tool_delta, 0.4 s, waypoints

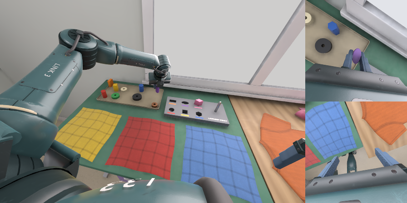R 357 288 83, 0 100 0, 91 0 -41, 110. L 29 384 576, -6 87 49, 99 1 12, 21. Base. Head 24 41. Camera 1253, 0 66 75, 100 0 0

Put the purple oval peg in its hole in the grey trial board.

R500500500 L485526494475500544479 B500500500
